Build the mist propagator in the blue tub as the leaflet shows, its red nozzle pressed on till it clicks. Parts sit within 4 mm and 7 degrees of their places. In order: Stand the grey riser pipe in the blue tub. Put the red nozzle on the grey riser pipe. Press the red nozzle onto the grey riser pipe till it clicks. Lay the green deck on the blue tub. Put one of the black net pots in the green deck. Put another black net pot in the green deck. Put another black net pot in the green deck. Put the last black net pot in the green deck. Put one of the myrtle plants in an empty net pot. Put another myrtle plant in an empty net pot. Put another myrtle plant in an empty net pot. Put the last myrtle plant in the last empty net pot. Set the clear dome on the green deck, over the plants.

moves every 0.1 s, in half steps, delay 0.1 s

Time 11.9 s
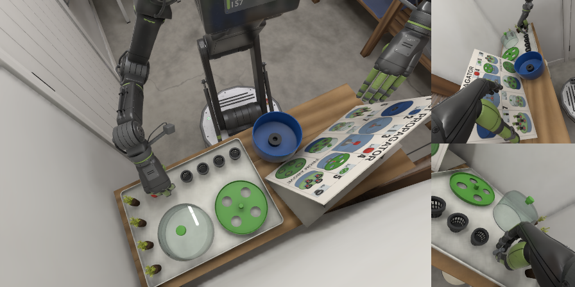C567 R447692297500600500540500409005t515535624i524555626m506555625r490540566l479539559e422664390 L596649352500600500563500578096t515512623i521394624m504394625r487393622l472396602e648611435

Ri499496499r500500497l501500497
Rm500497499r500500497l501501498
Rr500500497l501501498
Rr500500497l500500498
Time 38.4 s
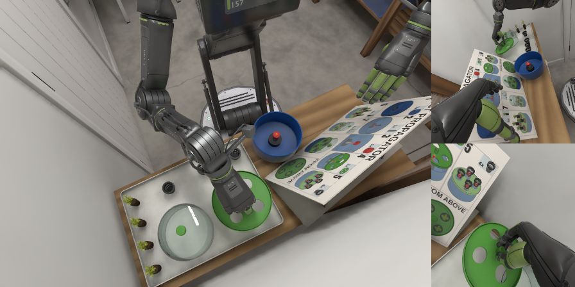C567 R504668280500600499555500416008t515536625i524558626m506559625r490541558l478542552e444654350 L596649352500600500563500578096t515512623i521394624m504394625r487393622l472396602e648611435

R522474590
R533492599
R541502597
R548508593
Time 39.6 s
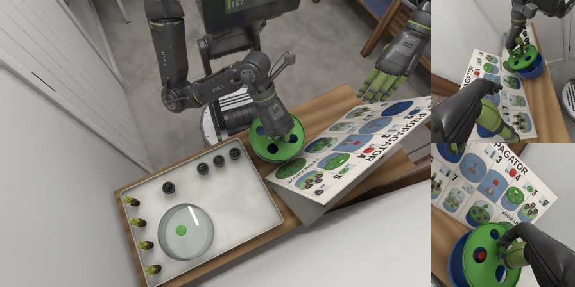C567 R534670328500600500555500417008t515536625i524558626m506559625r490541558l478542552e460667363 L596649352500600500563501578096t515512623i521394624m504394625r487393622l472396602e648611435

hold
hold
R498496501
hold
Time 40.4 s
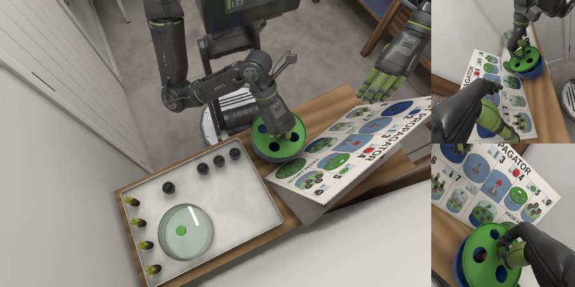C567 R535672330500600499554499416008t515536625i524558626m506559625r490541558l478542552e459667363 L596649352500600500563501578096t515512623i521394624m504394625r487393622l472396602e648611435

R499514514500502500500
R498516508
R498516504
R498510501
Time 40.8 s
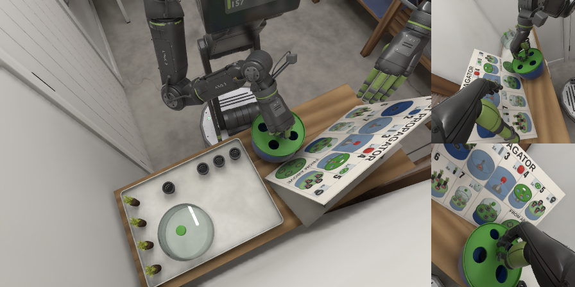C567 R536676332500600500553500415008t515536625i524558626m506559625r490541558l478542552e459668366 L596649352500600500563501578096t515512623i521394624m504394625r487393622l472396602e648611435

R498504501
R498500501
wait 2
R497500502
R495504503
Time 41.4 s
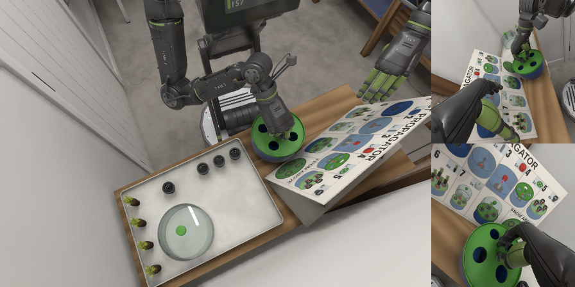C567 R536677332500600500553500415008t515536625i524558626m506559625r490541558l478542552e458669367 L596649352500600500563501578096t515512623i521394624m504394625r487393622l472396602e648611435

hold
Rt501507498i499495498m500497499r500501500
Rt500502500i500498500m500499500
Rt500499500i500501500m500501500r500499500
Rt500497500i500504500m500503500r500499500
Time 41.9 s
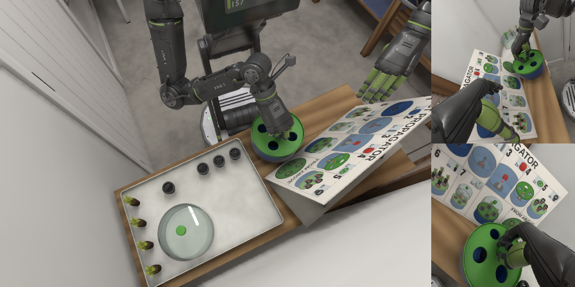C567 R535678332500600499553500415009t514535625i524558626m506559625r490542557l478542552e458669367 L596649352500600500563501578096t515512623i521394624m504394625r487393622l472396602e648611435

Rt500495500i500506500m500505500
R498500501t500493500i500507500m500508500r500500502l500500502
Rt501495500i500504500m500503500r500499506l501498505
Rl500499504
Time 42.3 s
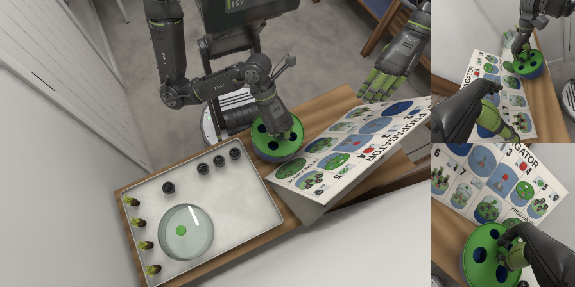C567 R535678332500600500553500415020t514530625i524564626m506565625r490541558l478542552e457669367 L596649352500600500563500578096t515512623i521394624m504394625r487393622l472396602e648611435

Rt500500499r500500504l500500503
Rr500500502l500500502
R498496501r500500502
R498484501r500500502
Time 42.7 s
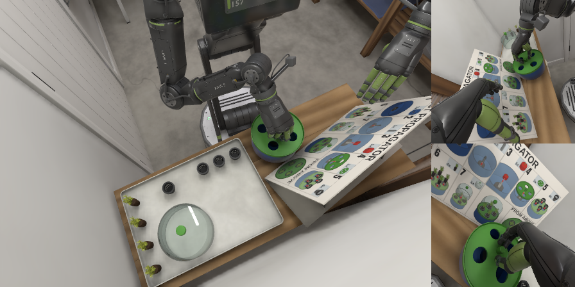C567 R535678332500600500553500415023t515528624i524566626m506565625r490540564l478540557e457669367 L596649352500600500563501578096t515512623i521394624m504394625r487393622l472396602e648611435

R497470499t500494500i499505499m500506500l500499501
R492460498t500488500i499512499m500513500
R481456493500502500500i500511500m500511500e497482464
R453466484500504500500l501500501e462476462
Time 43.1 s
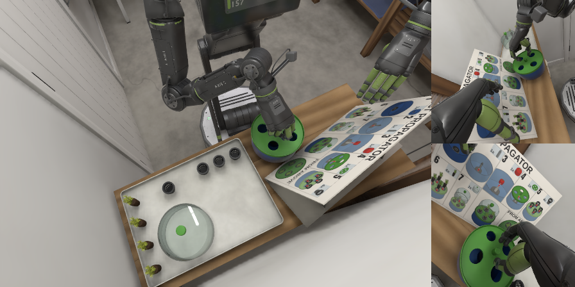C567 R535672332500600499553500415039t515520624i523574625m506574625r490540566l478539559e459668365 L596649352500600500563501578096t515512623i521394624m504394625r487393622l472396602e648611435

R427482477500508500500e436482481
R412498472500508500500
R407510471502508499500
R409524471502508499500
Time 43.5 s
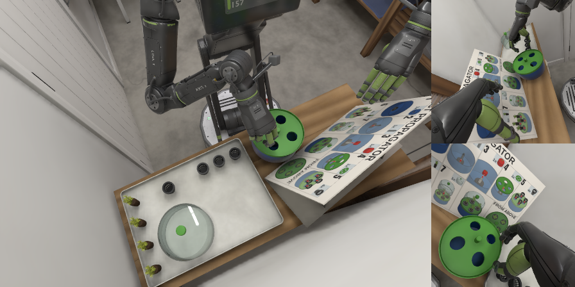C567 R519669326500600499549499413046t515516624i524578626m506578625r490540566l479539559e447664361 L596649352500600500563501578096t515512623i521394624m504394625r487393622l472396602e648612435

R417538472500508500500
R435550479500506500500
R457556487500504500500
R478546495
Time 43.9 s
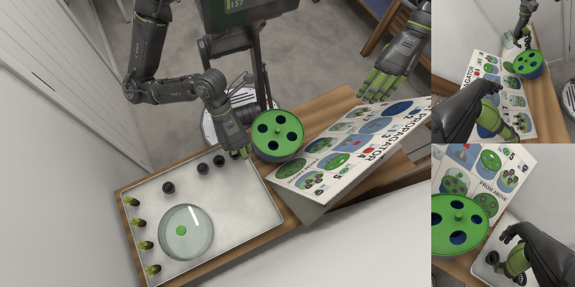C567 R504678321501600500544500410047t515516624i524578626m506578625r490540566l479539559e429662370 L596649352500600500563501578096t515512623i521394624m504394625r487393622l472396602e648611435

R490530499498502501500
R497514502
hold
hold
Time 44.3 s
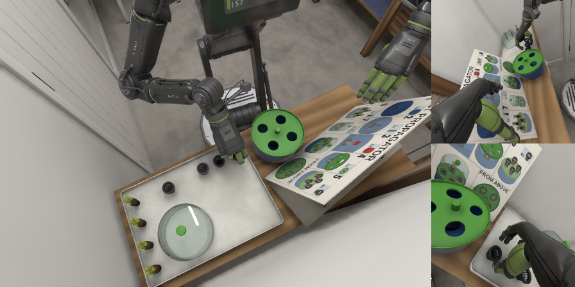C567 R502684320500600500543500410047t515516624i524578626m506578625r490540566l479539559e426662374 L596649352500600500563500578096t515512623i521394624m504394625r487393622l472396602e648612435

hold
R497510499
R497524499
R497530499
R498526501
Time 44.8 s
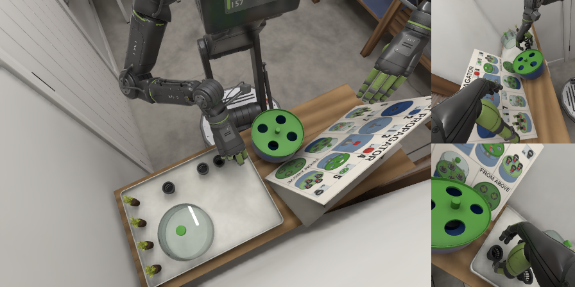C567 R502687320500600500543500410047t515516624i524578626m506578625r490540566l479539559e426662375 L596649352500600500563501578096t515512623i521394624m504394625r487393622l472396602e648612435

R498514501
hold
R498500501
Rt500505500i500495500m500495500
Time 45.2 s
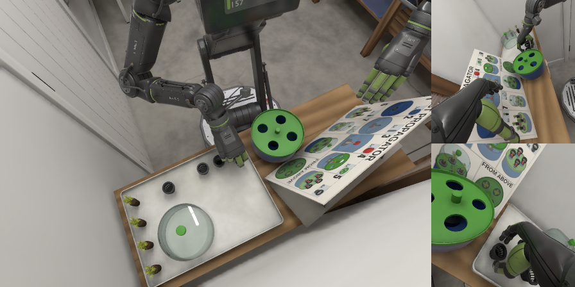C567 R502691320500600500543500410047t515516624i524578626m506578625r490540566l479539559e425663377 L596649352500600500563501578096t515512623i521394624m504394625r487393622l472396602e648612435

hold
Rt500505500i500494500m500495500
Rt500504500i500494500m500495500
Rt500503500i500494500m500495500
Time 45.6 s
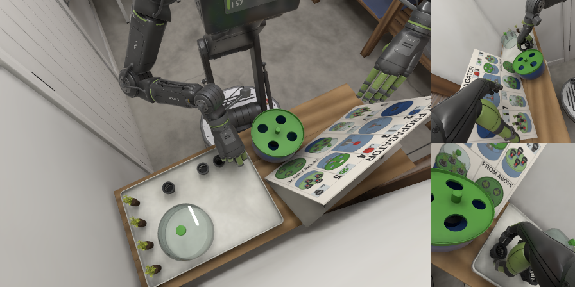C567 R502691320500600500543500410037t515521624i524573626m506573625r490540566l479539559e425663377 L596649352500600500563501578096t515512623i521394624m504394625r487393622l472396602e648612435

Rt500499500i500497500m500495500
Rt501503499m500499499
Rt501507499i499498499m500499499r500500497l500500498
hold
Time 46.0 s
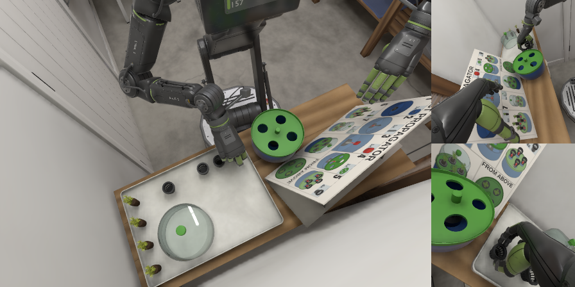C567 R502691320500600500543500410034t515520624i524569626m506570625r490540566l479539559e425663377 L596649352500600500563501578096t515512623i521394624m504394625r487393622l472396602e648612435

Rt500507499i499497499m500497499r500500497l500500497
Ri500496499r500500497
Rr500500497l500500498
Rl500501498
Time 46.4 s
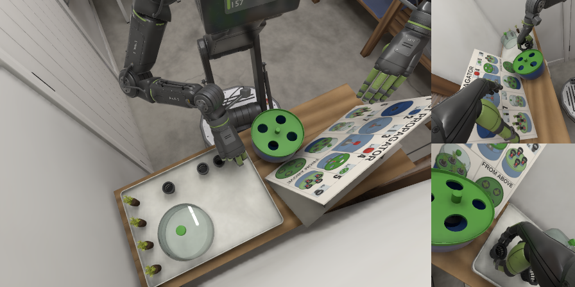C567 R502691320500600500543500410033t515522624i524569625m506570625r490540562l479539556e425663377 L596649352500600500563500578096t515512623i521394624m504394625r487393622l472396602e648612435

R497496502
R497484502r500501499l500501498
R499468503
R502442508500498500500
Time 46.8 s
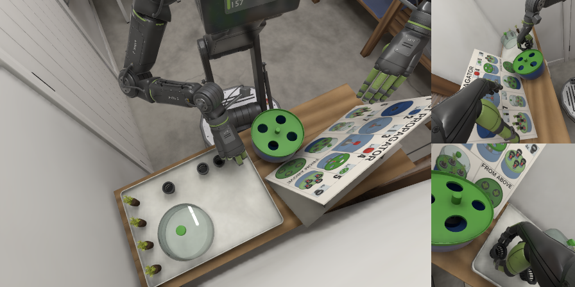C567 R501689320500600500543500410033t515522624i524569625m506570625r490541560l478541554e425663377 L596649352500600500563500578096t515512623i521394624m504394625r487393622l472396602e648612435

R509418518500496500500
R522410536500494500500r500501499
R538416554500490500500
R557438566500484500500
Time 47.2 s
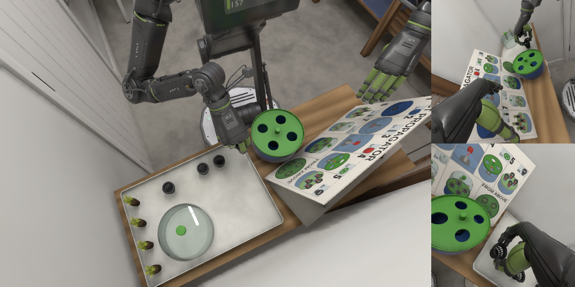C567 R505672326500600499546499411033t515522624i524569625m506570625r490541559l478541553e429662370 L596649352500600500563500578096t515512623i521394624m504394625r487393622l472396602e648612435

R574460570502480499500e580510462
R587480561502480499500e589510469
R595494552500480500500
R595508536500482500500
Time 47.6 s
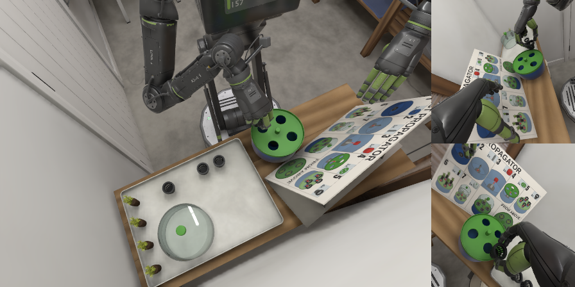C567 R522665339500600500558500419033t515522624i524569625m506570625r490542559l478541553e446664362 L596649352500600500563500578096t515512623i521394624m504394625r487393622l472396602e648612435

R588516521500484500500
R563516511500488500500
R535514504501492497500e515494491
R513508502e498492489
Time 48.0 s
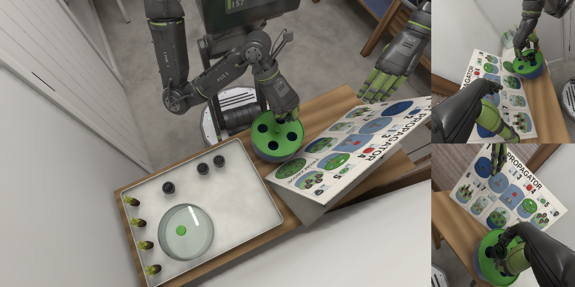C567 R539668343499600500567500425033t515522624i524569625m506570625r490542559l478541553e461666360 L596649352500600500563501578096t515512623i521394624m504394625r487393622l472396602e648612435

hold
R497498502500500500500
hold
hold
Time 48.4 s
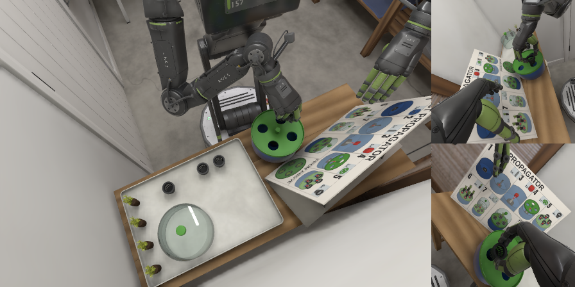C567 R540669343500600500567500426033t515522624i524569625m506570625r490542559l478541553e460665359 L596649352500600500563501578096t515512623i521394624m504394625r487393622l472396602e648612435

R498508501
R497520502
R496530500
R496532500
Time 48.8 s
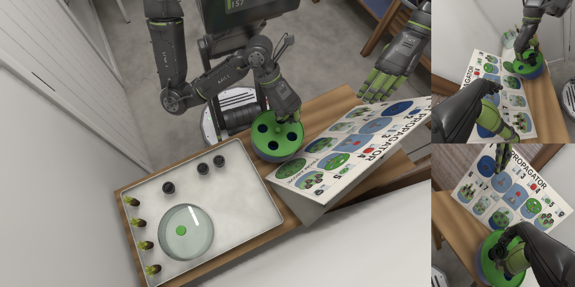C567 R540672343500600500567500426033t515522624i524569625m506570625r490542559l478541553e459665360 L596649352500600500563501578096t515512623i521394624m504394625r487393622l472396602e648612435

R498528501
R499522503t500504500i499498500m500498500
R498512501t500502500i500499500m500499500
Rt500499500i500501500m500501500
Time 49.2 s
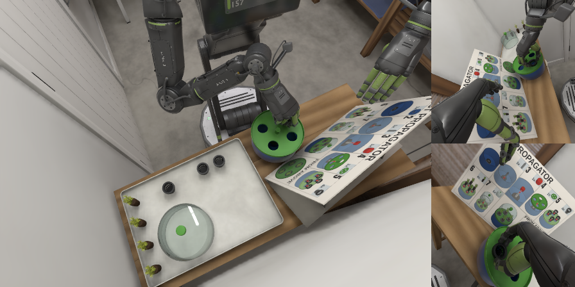C567 R540678343500600500567500426033t515521624i524569625m506570625r490542559l478541553e456666363 L596649352500600500563501578096t515512623i521394624m504394625r487393622l472396602e648612435

Rt500498500i500503500m500503500
Ri500502500
hold
Rt500501500i500502500m500501500r500500502l500500502
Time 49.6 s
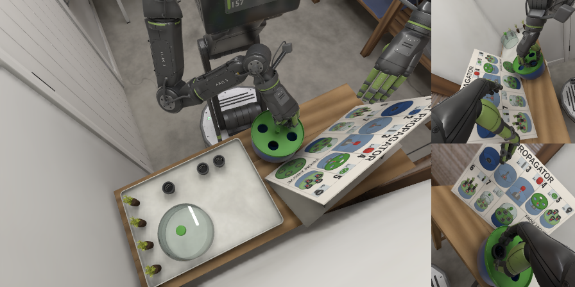C567 R540678343500600500567500426038t515520624i524572626m506573625r490542559l478541553e456667363 L596649352500600500563501578096t515512623i521394624m504394625r487393622l472396602e648612435

Rt500501500m500501500r500499505
hold
Rr500499504l500500502
Rt500499500
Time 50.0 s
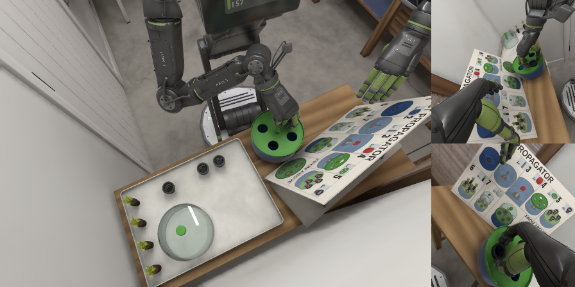C567 R540678343500600500567500426038t515520624i524573626m506574626r490541563l478541555e456667363 L596649352500600500563501578096t515512623i521394624m504394625r487393622l472396602e648612435

Rr500500502
R498486501l500500502
R496472500t500496500i500504500m500504500
R481458493500502500500l501498503
R462452481500506500500
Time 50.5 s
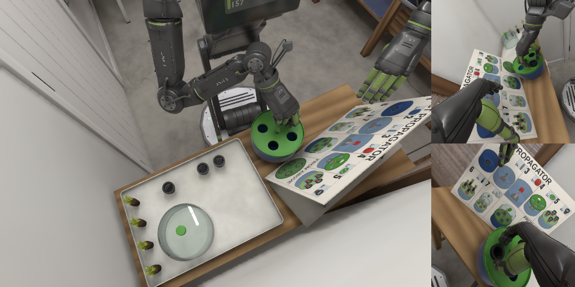C567 R540675343500600500567500426041t515519624i524574626m506575626r490541566l478541558e457666362 L596649352500600500563501578096t515512623i521394624m504394625r487393622l472396602e648612435

R435464467500510500500l500499501
R414484456500514500500
R404500451500514500500
R404510451500514500500l501500500
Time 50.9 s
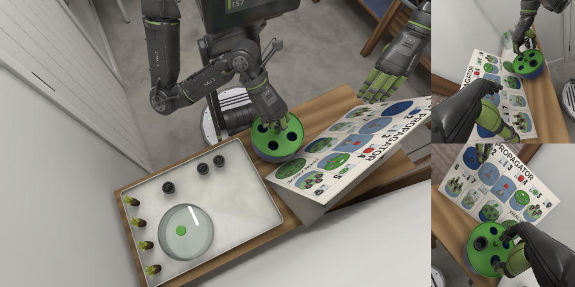C567 R527668336500600500562500421046t515516624i524577626m506578626r490541566l478539560e449664360 L596649352500600500563501578096t515512623i521394624m504394625r487393622l472396602e648612435

R406518450500514500500
R408522451500516500500e407470529
R408528451500516500500e411468531
R411532454498514501500e422468537
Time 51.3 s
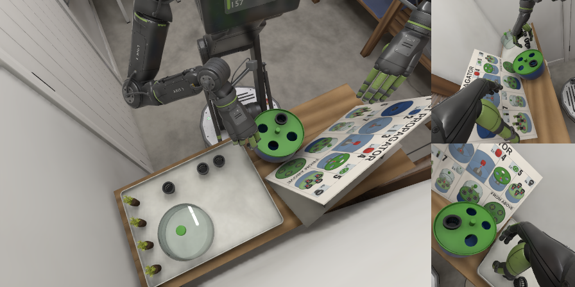C567 R507672325500600500553500415047t515516624i524577626m506578626r490541566l479539560e428659365 L596649352500600500563501578096t515512623i521394624m504394625r487393622l472396602e648611435

R418540459498512501500
R434540465500510500500
R459536479500506500500
R480528491498504501500
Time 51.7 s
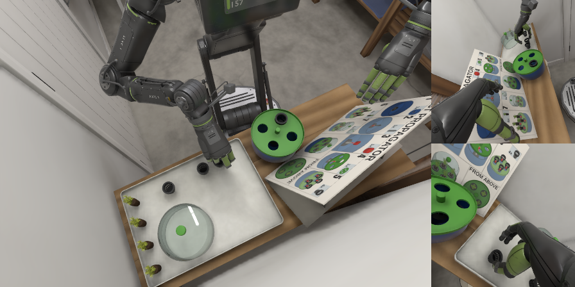C567 R490680316500600500545500411047t515516624i524577626m506578626r490541566l479539560e414653373 L596649352500600500563501578096t515512623i521394624m504394625r487393622l472396602e648611435

R493516500
R499504503500500500500
R499498503
hold
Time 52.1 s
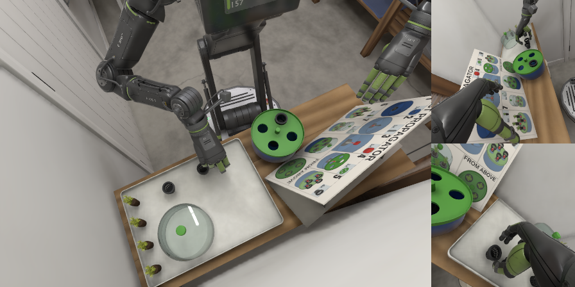C567 R488684314500600500543500410047t515516624i524577626m506578626r490541566l479539560e412652375 L596649352500600500563500578096t515512623i521394624m504394625r487393622l472396602e648611435

R498500501
R500510500
R501522502
R501528502
R500526500
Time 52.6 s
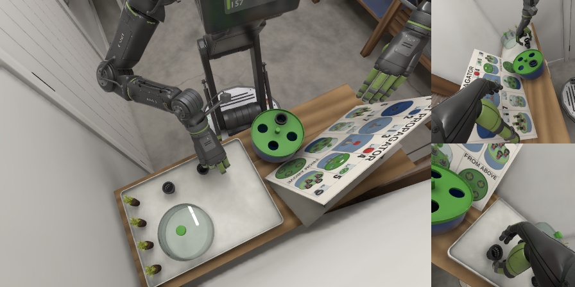C567 R488687314500600500544500410047t515516624i524577626m506578626r490541566l479539560e413653376 L596649352500600500563500578096t515512623i521394624m504394625r487393622l472396602e648611435

R498514501
hold
hold
Rt500505500i500494500m500495500
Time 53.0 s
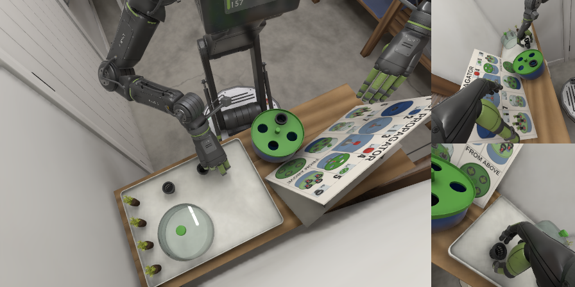C567 R488691314500600500544500410047t515516624i524577626m506578626r490541566l479539560e413654377 L596649352500600500563500578096t515512623i521394624m504394625r487393622l472396602e648611435

hold
Rt500505500i500494500m500494500
Rt500504500i500494500m500494500
Rt500504500i500494500m500494500
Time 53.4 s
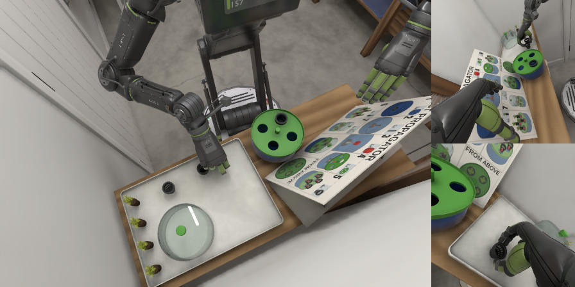C567 R488691314500600500544500410036t515521624i524571626m506572626r490541566l479539560e413654377 L596649352500600500563500578096t515512623i521394624m504394625r487393622l472396602e648611435

Rt500499500i500499500m500494500
Rt501504499i499498499m500499499
Rt501508499i499497499m500499499r500500497l500500498
Rt501507499m500500499
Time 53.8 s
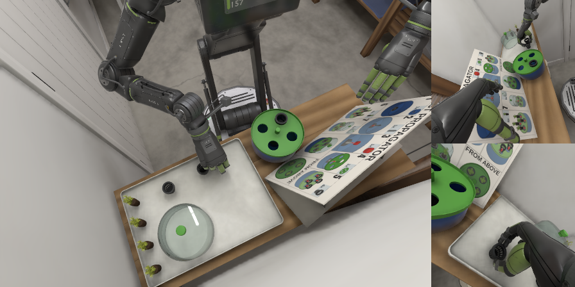C567 R488690314500600500544500410033t515520624i524569625m506568626r490541566l479539560e413654377 L596649352500600500563500578096t515512623i521394624m504394625r487393622l472396602e648611435

Rt500506499m500498499r500500497l500500497
Rr500500497
Rl500501498
hold
hold
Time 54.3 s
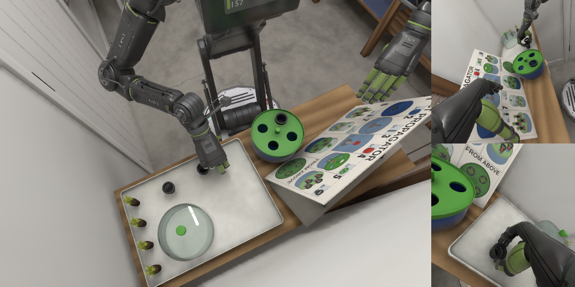C567 R488691314500600500544500410033t515521624i524569626m507569625r490540561l479540556e413654377 L596649352500600500563500578096t515512623i521394624m504394625r487393622l472396602e648611435

R501488502
R501474502i500496499r499501499l500500499
R509452504
R522434505t500506499
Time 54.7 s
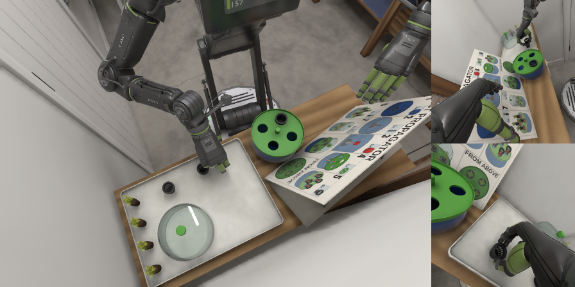C567 R488687314500600500543500410032t515521624i524569625m507569625r490541560l478540555e413654376 L596649352500600500563500578096t515512623i521394624m504394625r487393622l472396602e648611435

R544426510
R563428515
R575436519
R584446521t501507499r500500499
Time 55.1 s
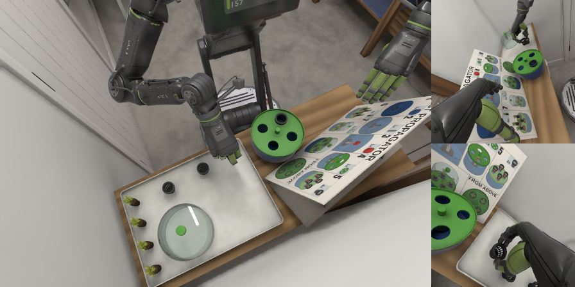C567 R499672317500600500543500410032t514521624i524568625m507569625r490541560l478540555e422656367 L596649352500600500563500578096t515512623i521394624m504394625r487393622l472396602e648611435

R589456523l501501499
R592462523
R594470522
R595476524
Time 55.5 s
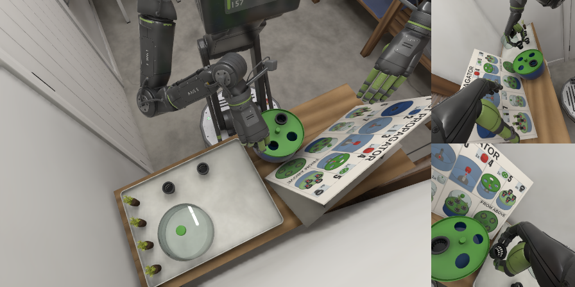C567 R519663321500600500543500410032t515521624i524569625m507569625r490541559l479541554e443659355 L596649352500600500563500578096t515512623i521394624m504394625r487393622l472396602e648611435

R595486524e593492476
R593498525499498498500e573478469
R581516521e546472467
R562532516e526476474
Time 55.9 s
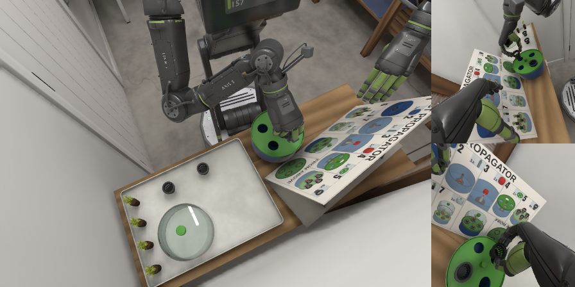C567 R540662326500600499544500410032t515521624i524569625m507569625r490541559l479541554e463657349 L596649352500600500563500578096t515512623i521394624m504394625r487393622l472396602e648611435

R532534511502500499500e508484486
R510526505e496494493
R499512503e493498497
R497504502
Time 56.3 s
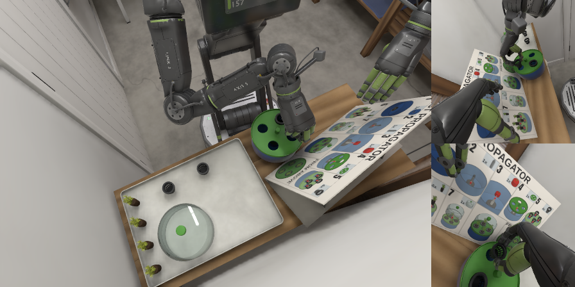C567 R547668328500600500544500410032t515521624i524569625m507569625r490541559l479541554e466653345 L596649352500600500563500578096t515512623i521394624m504394625r487393622l472396602e648611435

hold
hold
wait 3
R496498500
hold
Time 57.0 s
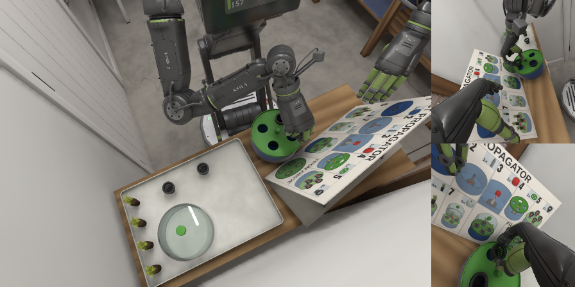C567 R546669328500600500544500410032t515521624i524569625m507569625r490541559l479541554e466653345 L596649352500600500563500578096t515512623i521394624m504394625r487393622l472396602e648611435

hold
hold
R498508501
R498518501
R497528502
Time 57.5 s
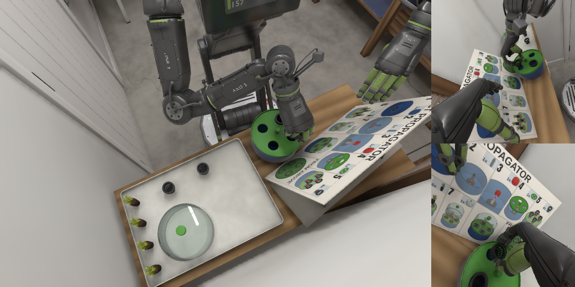C567 R546669328500600500544500410032t515521624i524569625m507569625r490541559l479541554e465654345 L596649352500600500563501578096t515512623i521394624m504394625r487393622l472396602e648611435

R497532502
R498530501
R498522501t500505499i499497500
R497512502t500502500i500499500m500499500
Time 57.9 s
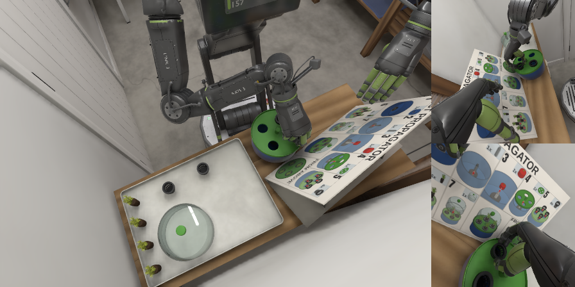C567 R546676327500600500544500410032t515521624i524569625m507569625r490541559l479541554e463656348 L596649352500600500563501578096t515512623i521394624m504394625r487393622l472396602e648611435

Rt500499500i500501500m500501500
Rt500497500i500503500m500503500
Rt500497500m500503500
hold
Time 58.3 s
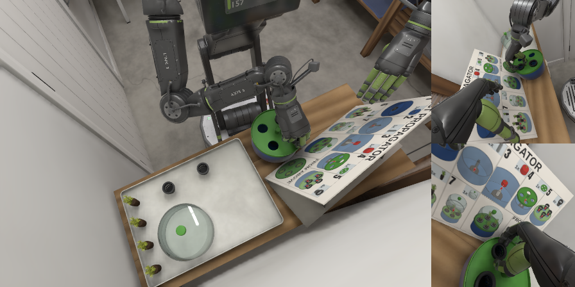C567 R546678328500600500544500410036t515520624i524570626m507570625r490541559l479541554e463656348 L596649352500600500563501578096t515512623i521394624m504394625r487393622l472396602e648611435

R498498501t500501500i500502500m500502500r500500502l500500502
Rm500502500r500501503
Rr500500504
Rr500500502l500500502
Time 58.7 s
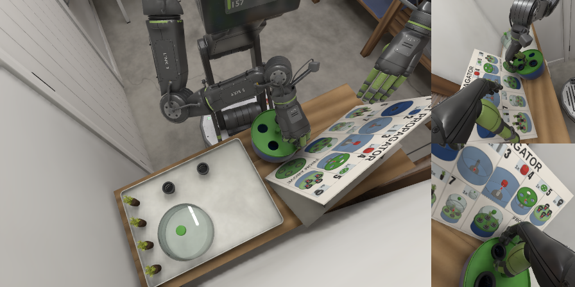C567 R546678328500600500544500410039t515519624i524573626m507573625r490541561l478541555e463656348 L596649352500600500563501578096t515512623i521394624m504394625r487393622l472396602e648611435

Rr500500502
Rr500500502l500500502
hold
R498496501l500499501
R498486501r500499501
R497474502t500496500i500505500m500504500
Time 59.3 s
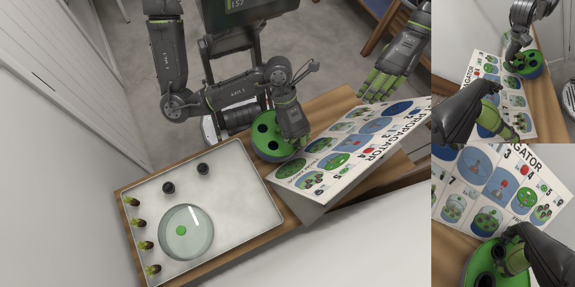C567 R546678327500600500544500410039t515520624i524573626m507574625r490541565l478541558e463656348 L596649352500600500563501578096t515512623i521394624m504394625r487393622l472396602e648611435

R496462500r500499501l501499501
R490456499
R470466493
R443482488e448490492
